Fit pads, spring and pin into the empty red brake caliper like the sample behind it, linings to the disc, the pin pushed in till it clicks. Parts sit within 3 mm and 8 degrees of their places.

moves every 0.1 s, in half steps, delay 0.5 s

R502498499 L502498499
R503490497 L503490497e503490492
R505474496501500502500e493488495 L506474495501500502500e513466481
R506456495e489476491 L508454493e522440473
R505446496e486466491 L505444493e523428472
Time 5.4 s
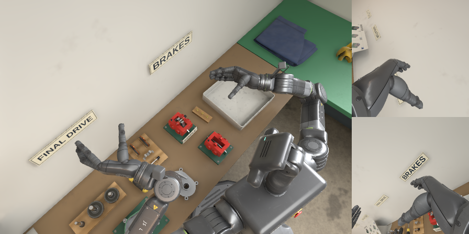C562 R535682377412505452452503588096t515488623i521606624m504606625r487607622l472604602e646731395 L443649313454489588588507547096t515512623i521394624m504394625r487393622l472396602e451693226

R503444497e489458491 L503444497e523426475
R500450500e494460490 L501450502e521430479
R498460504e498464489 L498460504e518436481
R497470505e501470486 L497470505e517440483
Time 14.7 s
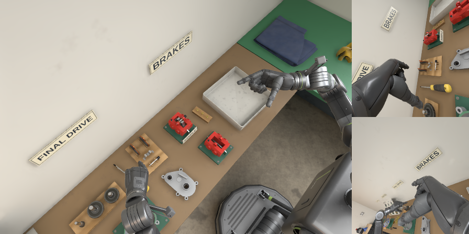C562 R557665357426505433433503574072t515488623i516605624m506544574r490540566l479539560e659718396 L458722303466591524482518403072t515512623i516395624m506457574r490460566l478461560e503717210

L510498533502524517500e496498522
L511498528502520514500e496498520
L510498523502516511500e496498517
L507498518502512509500e498498510
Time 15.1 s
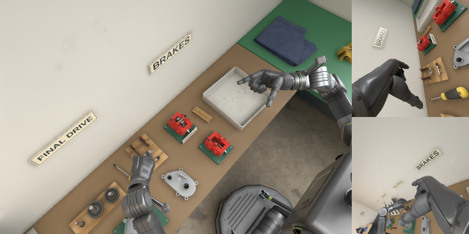C562 R557665357426505433433503574072t515488623i516605624m506544574r490540566l479539560e659718396 L460723314458584534454513412072t515512623i516395624m506457574r490460566l478461560e501718218

L506496510501508507500
L504496505501504504500
hold
L503498500
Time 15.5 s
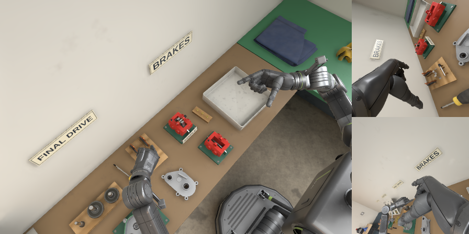C562 R557665357426505433433503574072t515488623i516605624m506544574r490540566l479539560e659718396 L461723321455579542440508421072t515512623i516395624m506457574r490460566l478461560e500717222

hold
hold
hold
hold
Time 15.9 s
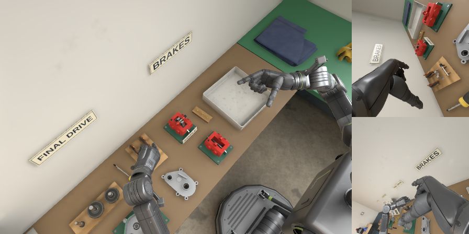C562 R557665357426505433433503574072t515488623i516605624m506544574r490540566l479539560e659718396 L462723323454577545435506424072t515512623i516395624m506457574r490460566l478461560e499717224

hold
L503496497
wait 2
L503496500
hold
Rt500501500i500499500 Lt500499500i500501500
R504510502506500498500t500506502i500494502 L500500503t500494502i500506502
R507528508513498494500t500511501i500489501 L495502507t500489501i500511501
R506548516522496489500t500515501i500485501 L494504511t500485501i500515501
R507564523527496485500t500512500i500488500 L494504511t500488500i500512500
R507576526532496482500t499510500i499490500 L492506512t500490500i500510500
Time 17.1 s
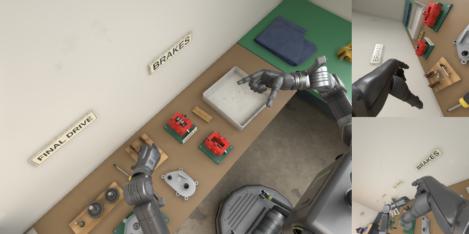C562 R557665357426505433433503574072t515488623i516605624m506544574r490540566l479539560e659718396 L462722323454577545435506424072t515512623i516395624m506457574r490460566l478461560e499717224

R507580526534496481500t499512500i499488500 L492506512t500488500i500512500
R505580524534494481500t500513500i500488500 L493506514t500487500i500512500
R505580524534494481500t500510500i500489500 L492508512t500489500i500511500
R505578524534496481500t500509500i500488500 L491510514t500491500i500512500
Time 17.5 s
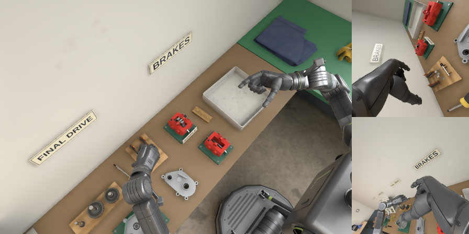C562 R557671358427513432432500573055t515499625i516593626m506544574r490540566l479539560e663718395 L461723325454577545435507424055t515501625i516406626m506457574r490460566l478461560e499717225

R507580523534496481500t500508500i500492500 L489512518t500492500i500512500
R505576524534496481500t500509500i500494500 L487512519t500491500i500506500
R505576524534494481500t501506499i501491498r500500499 L486512520t500497499i500503499
R506582532527496485500t501500500i500498500 L485512519t501485496i502517495m500500499r500499499l501500499
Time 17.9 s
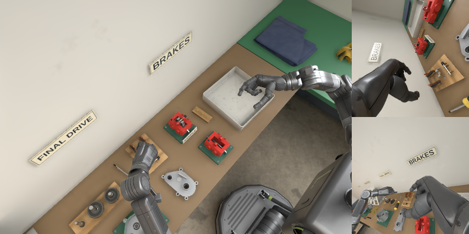C562 R558688364433537436429492570034t514513625i515579626m506544574r490540566l479539560e671718394 L459725327454577545435506424033t515487625i516421626m506457574r490460566l478461560e499717228

R509586537515498493500t500501500i500498500 L487512519t499498500i499502500m500500501r500499500l501500500
R512578538506500498500t501517495i502485495m500500498r500500498l500500499 L489514518t500491498i500507498m500500499l500500499
R509560529504500499500t500503500i499500500m500500501r500500501l501500500 L489514518t499506502i498492502m500500501r500500501l500500501
R506536519m500500501r500500501 L489518515t500502501i499495501
